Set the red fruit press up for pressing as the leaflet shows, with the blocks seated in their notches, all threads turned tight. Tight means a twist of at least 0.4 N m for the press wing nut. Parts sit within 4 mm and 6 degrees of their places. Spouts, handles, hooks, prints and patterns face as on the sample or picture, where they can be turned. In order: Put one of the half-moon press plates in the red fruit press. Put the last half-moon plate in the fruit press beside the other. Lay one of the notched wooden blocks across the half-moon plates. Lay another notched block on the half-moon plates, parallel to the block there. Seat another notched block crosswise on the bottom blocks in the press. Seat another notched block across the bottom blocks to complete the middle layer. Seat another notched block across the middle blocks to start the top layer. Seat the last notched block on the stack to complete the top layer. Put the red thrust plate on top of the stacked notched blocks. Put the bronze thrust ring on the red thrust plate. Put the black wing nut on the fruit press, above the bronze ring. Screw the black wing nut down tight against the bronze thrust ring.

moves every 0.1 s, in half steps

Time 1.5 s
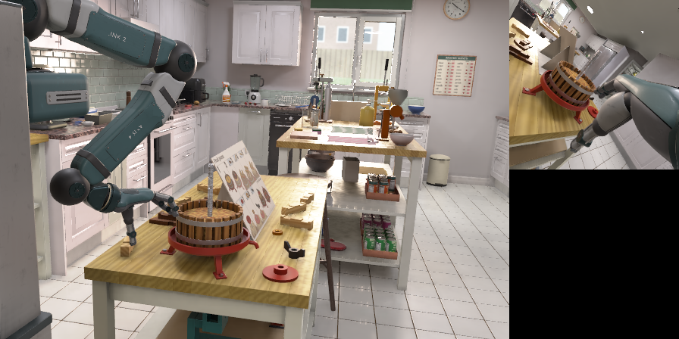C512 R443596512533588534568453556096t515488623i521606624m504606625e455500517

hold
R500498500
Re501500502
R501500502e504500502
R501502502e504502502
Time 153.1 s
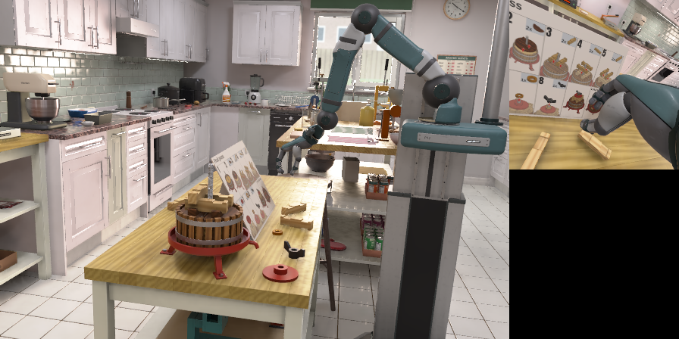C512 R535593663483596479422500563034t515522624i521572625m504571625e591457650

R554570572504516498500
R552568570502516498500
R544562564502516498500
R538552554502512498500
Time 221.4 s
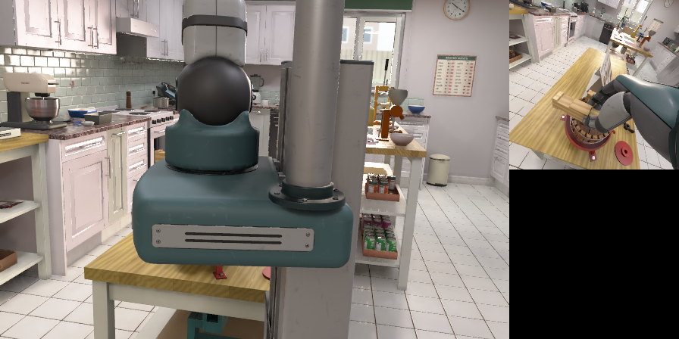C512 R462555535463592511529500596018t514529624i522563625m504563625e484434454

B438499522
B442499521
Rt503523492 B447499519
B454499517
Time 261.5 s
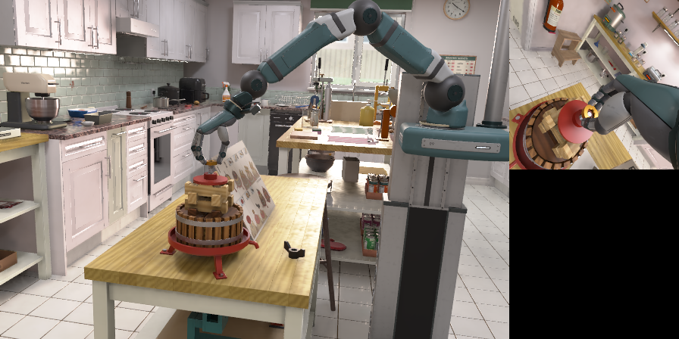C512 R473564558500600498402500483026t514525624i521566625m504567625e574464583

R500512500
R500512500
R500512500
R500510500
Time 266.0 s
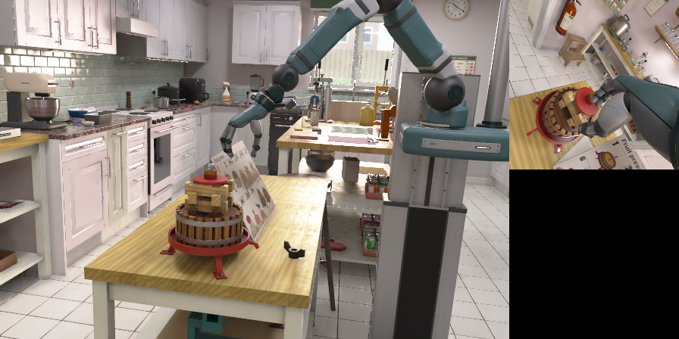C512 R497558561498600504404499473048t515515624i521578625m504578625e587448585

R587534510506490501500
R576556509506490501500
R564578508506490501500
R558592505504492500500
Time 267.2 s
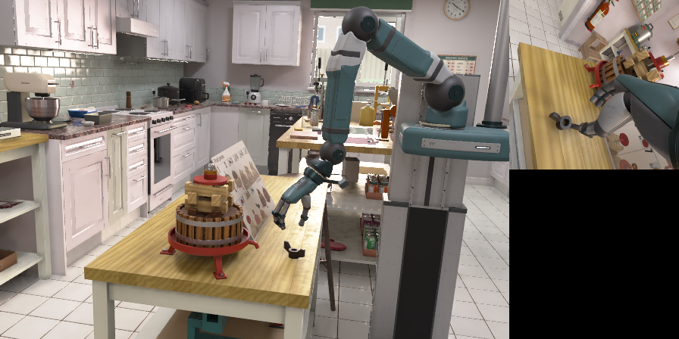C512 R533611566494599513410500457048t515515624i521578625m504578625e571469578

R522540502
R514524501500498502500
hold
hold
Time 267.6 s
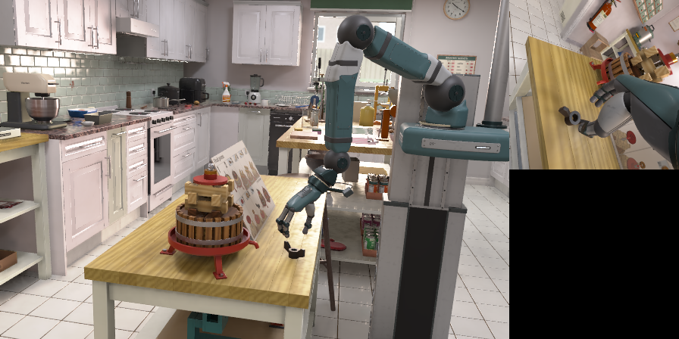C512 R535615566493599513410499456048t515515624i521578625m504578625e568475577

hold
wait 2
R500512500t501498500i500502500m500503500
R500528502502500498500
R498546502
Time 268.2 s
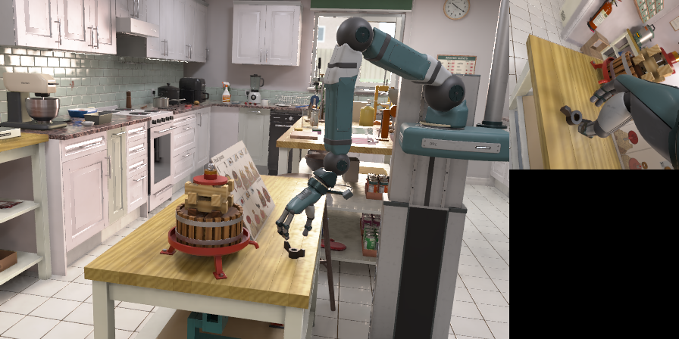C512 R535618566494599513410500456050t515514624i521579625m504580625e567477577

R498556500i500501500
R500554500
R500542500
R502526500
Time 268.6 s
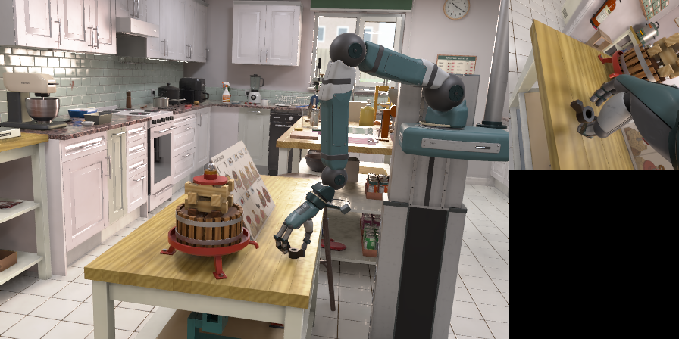C512 R535629566494599514410501456052t515513624i521580625m504581625e564488576

R500512500
hold
R500502500
hold
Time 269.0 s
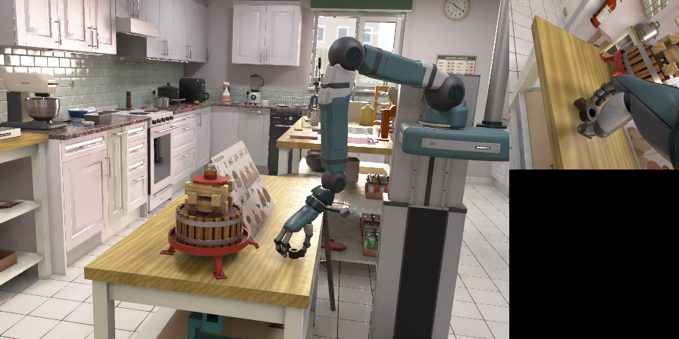C512 R535630566494599513410501456052t515513624i521580625m504581625e563490576

hold
hold
Rt500512500i500488500m500489500
Rm500488500
Rt500512500i500488500m500488500
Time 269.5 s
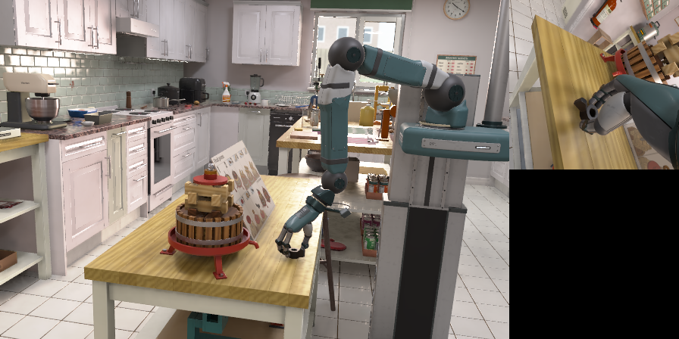C512 R535631566494599513410501456032t515523625i521570625m504571625e563490576

Rt500510500i500495500m500493500
Rt499500500i500495500m500495500
Rt500499500i500499500m499500500
Rt501514496i500490497m500496498
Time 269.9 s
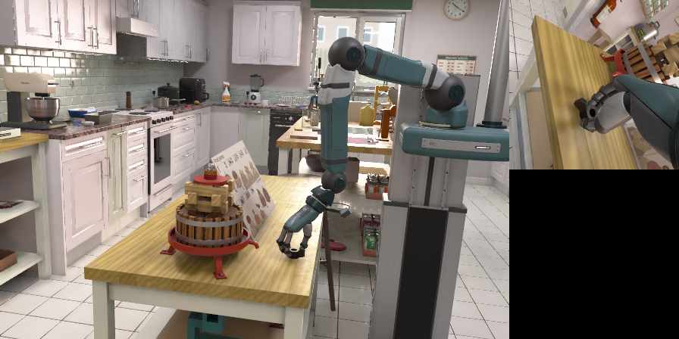C512 R535631566494599513410501456027t515524625i521566626m504567625e563490576

Rt503531489i499482494m500492497
Rt505540482i499476490m501488495
Ri499476490
Ri499474489m501486495
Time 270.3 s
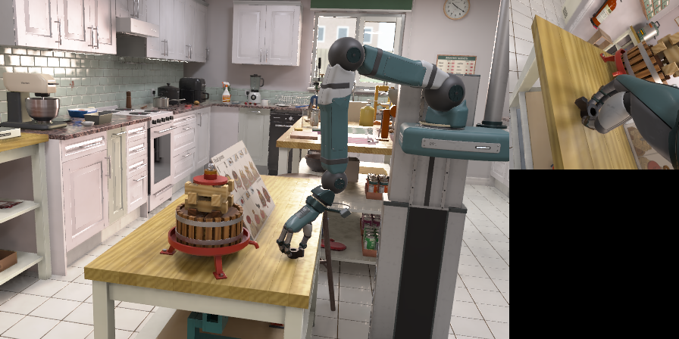C512 R535631566494599513410501456022t516529624i521565625m504566625e563490576

hold
Rt504535485i499475490
Rt503533486i501477491m500488495
Rt502531488i502479493m501489496
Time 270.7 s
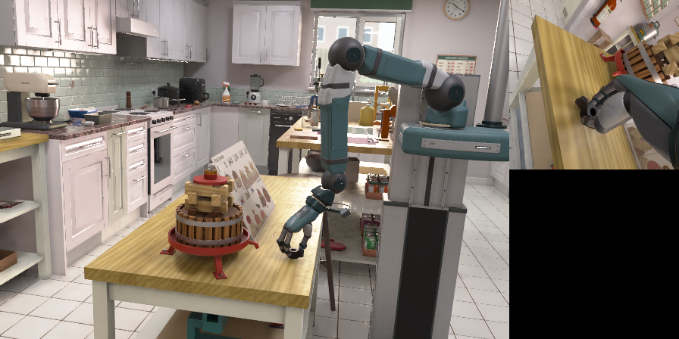C512 R535631566494599513410501456022t517528624i520565625m503565625e563490576

Rt501528489i501481493m501491496
R500498500t501525491i500482494m501492497
R500494500t500523492i499484495
R500486500t501522493
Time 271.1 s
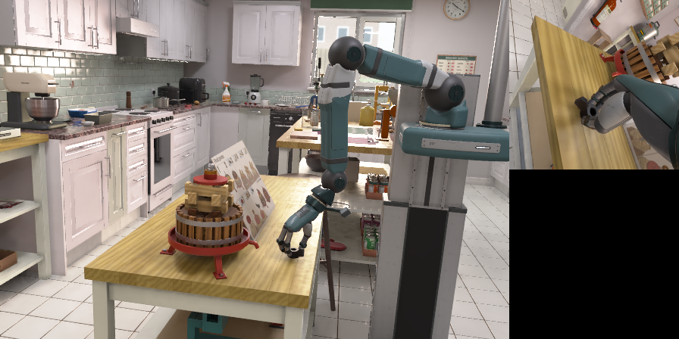C512 R535630566494599513410501456022t516528624i522565625m504566625e563489576

R500478500
R500466500500498502500
R500448498
R498434498500500500500
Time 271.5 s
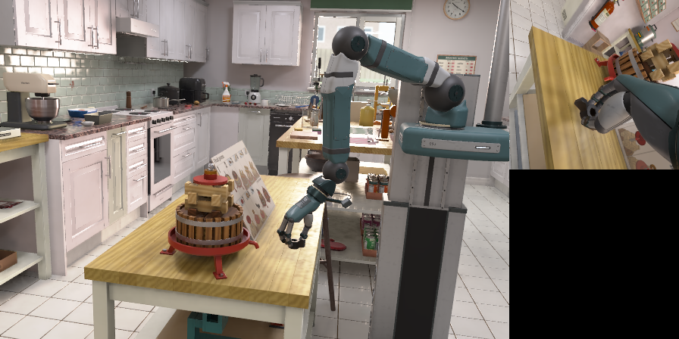C512 R535621566493599513411500455022t515527624i522565625m504565625e565482576

R492424499t502524492
R480418498
R466414495t502525491i498484494
R454416494500502500500
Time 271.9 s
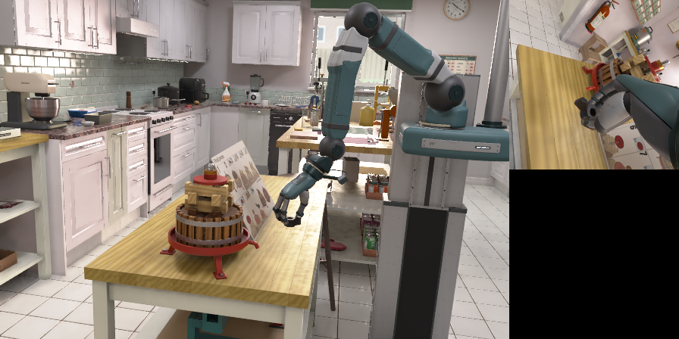C512 R530604565493599514410500455022t515527624i521565625m504565625e573467579

R442418493t502526491i499483494
R432422492500502500500t502527491i499482494m501491497
R424424491500502500500t502527490m501491496
R420424491500502500500
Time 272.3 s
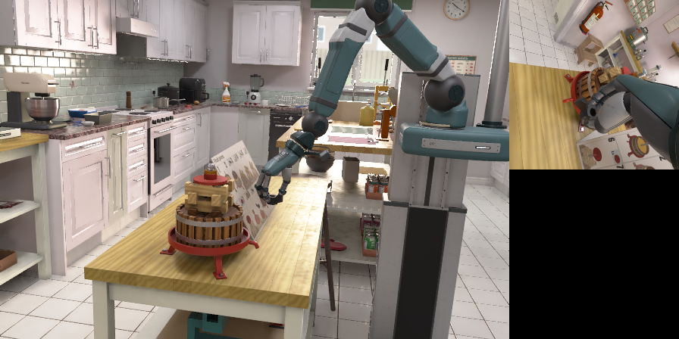C512 R515588564494599514410500457022t515527624i521565625m504565625e580457581

R420424491500502500500
R422424491500502500500t503526491i499483494
R423424489500502500500
R423426489
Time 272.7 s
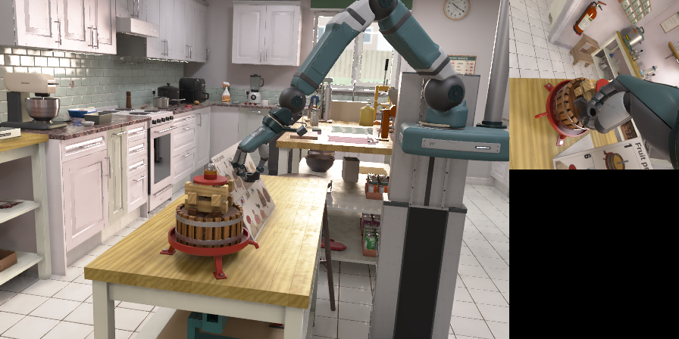C512 R500574562494599514409501458022t516527624i520565625m504565625e583453583

R422426491500502502500
R424428491
R426432491
R432448492500502500500
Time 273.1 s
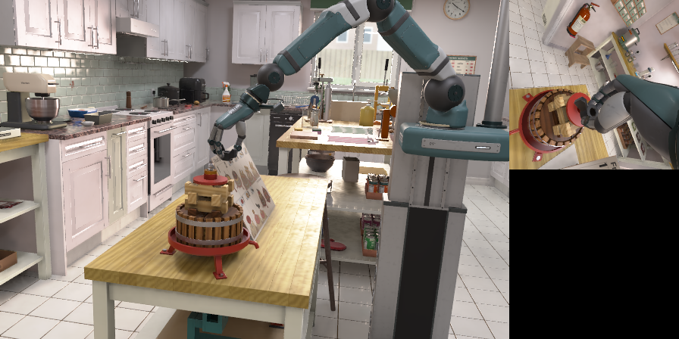C512 R484558560494599514409500459022t516527624i520565625m504565625e582454584

R442468493
R456488494
R470502495
R482512498
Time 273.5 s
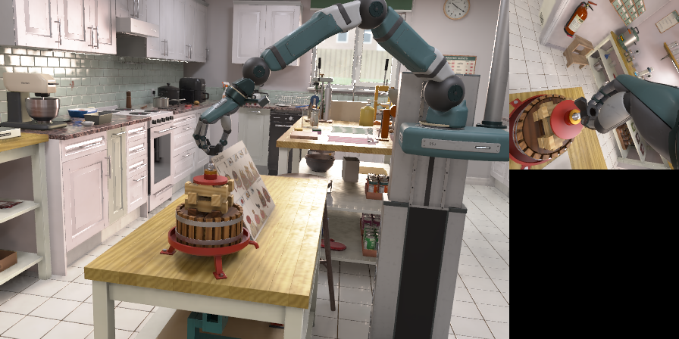C512 R474555558495599514409501460022t516527624i520565625m504565625e577459583

R492516499
R498514500
R500508500
hold
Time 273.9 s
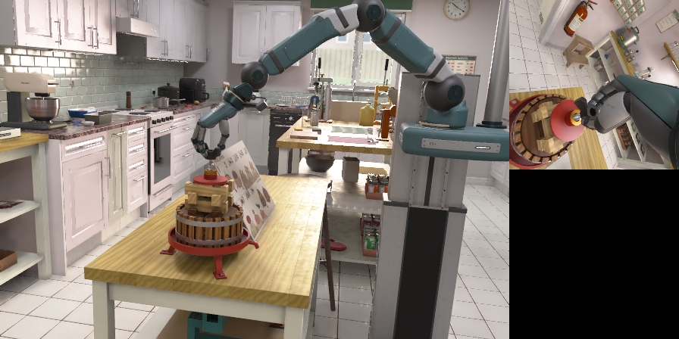C512 R473558558494599514408500460022t516527624i520565625m504565625e576461583

hold
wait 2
R500500500500500498500t501526491
R500504502500502496500
R500508502498504496500
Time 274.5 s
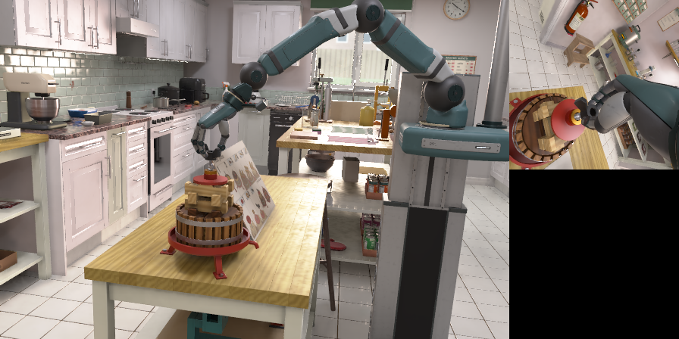C512 R473559558496599514408502460022t515527624i520565625m504565625e575462583

R500510502
R500512502500502496500
R500512502
R500510502
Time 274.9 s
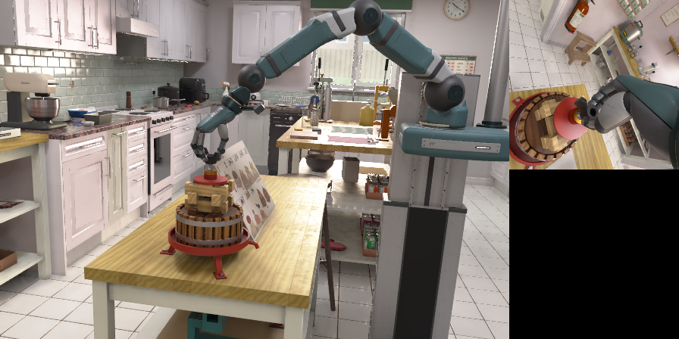C512 R473561559499599514408504462022t515527624i520565625m504565625e574464583

R500508500
R500510500
R500512500
R498512502t502528490i500482494m500492498
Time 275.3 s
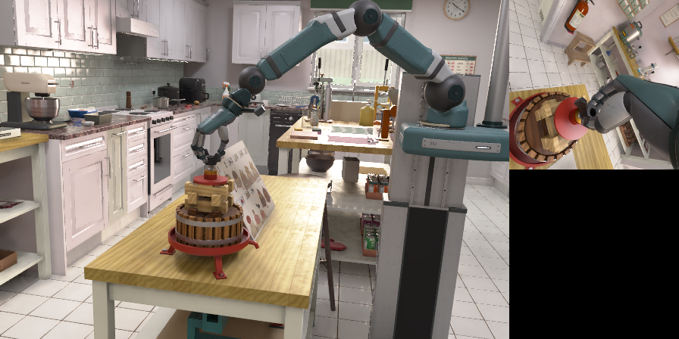C512 R473562559498599513408503462022t516527624i520565625m504564624e574464582

R498500500
hold
hold
hold
hold
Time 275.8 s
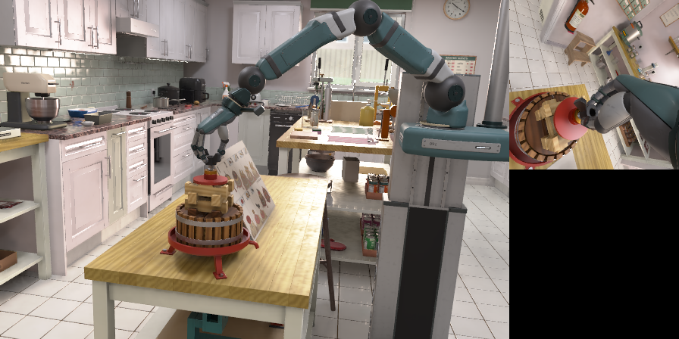C512 R473562559498599513408503462022t516527624i522564625m504564625e574464582

hold
R500498502t501526491i499484495m501494498
R500496502t501524492i499486495
R500494500t500523493m501495498
R500490500t500521493i498487495
R500488500i498487496m500495498
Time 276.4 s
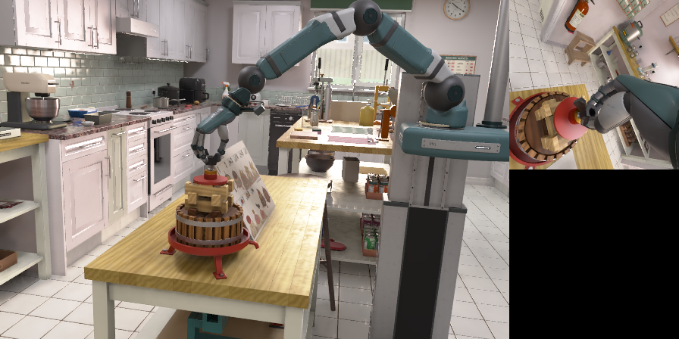C512 R473562559498599513408504462023t516527624i522564625m504565625e574464583

R500486500
Rt500523493i499486496m500494498
Rt502524492i499484494m501492497
Rt502526491i499482494m501491497
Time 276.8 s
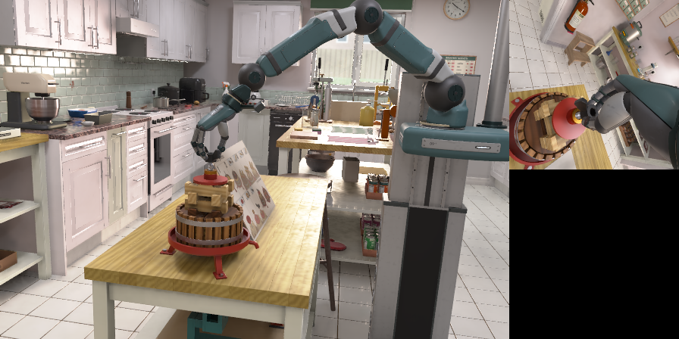C512 R473560559498599513408504462023t515527624i522565625m504565625e574463583

hold
Rt503526491
hold
hold
R500500500500502500500
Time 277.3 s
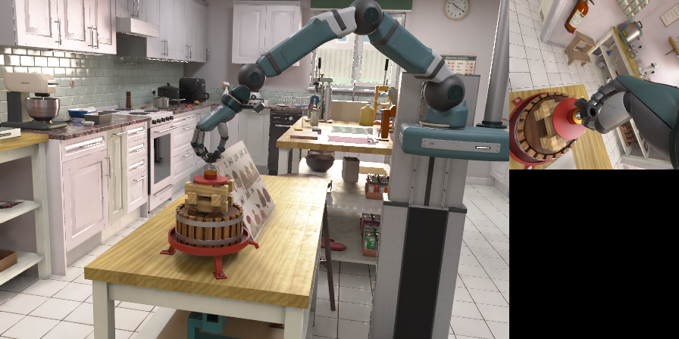C512 R473560559498599514408504462022t515527624i522565625m504565625e574463583

R498502500498502500500t503525492i499484494m500492497
R498506500498502498500
R498508500
R498510500t503523492
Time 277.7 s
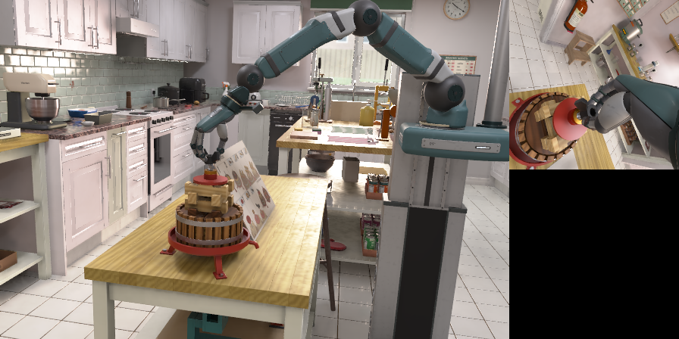C512 R473561559500599513407504463022t515527624i522565625m504565625e574464583

R500512500
R502512500500500500500
R500498500t504526491
hold
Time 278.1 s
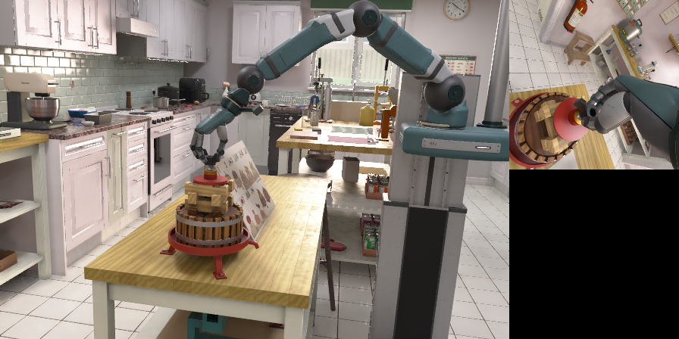C512 R473562559500599513407504463022t516526624i522563625m504563624e573465582

R498498500
hold
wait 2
R498496500t503528490i498484495
R498494500
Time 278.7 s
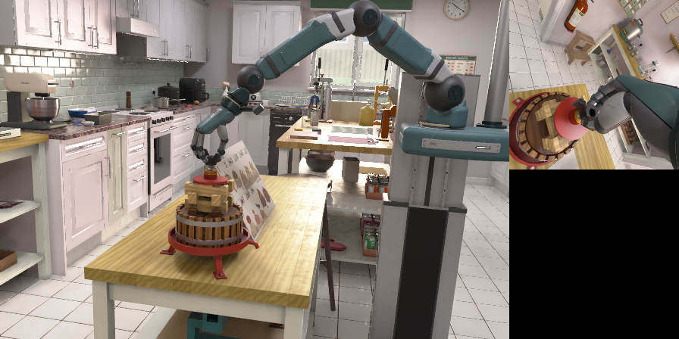C512 R473562559500599513407504463022t516526624i522564625m504564624e573464582

R498490500
R498488500t503527491i498484494
R498486500t503525492i498485495m501494498
R498484500t502524493i499486495m501495498
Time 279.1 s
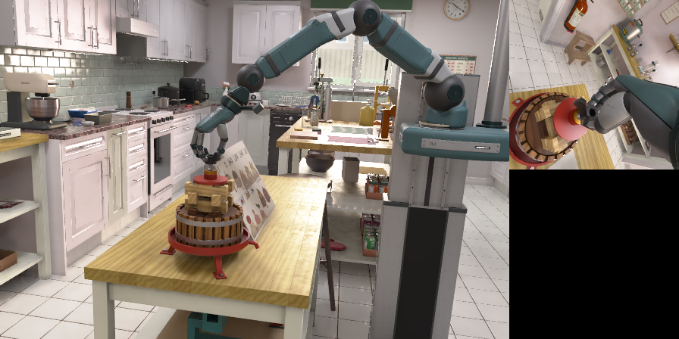C512 R473560559499599513407504463022t516526624i521564625m504564625e574464582

Rt502522493i499487495
Rt502520494i499488496m501496498
Rt502519495
Rt502522493i499485495m500494497
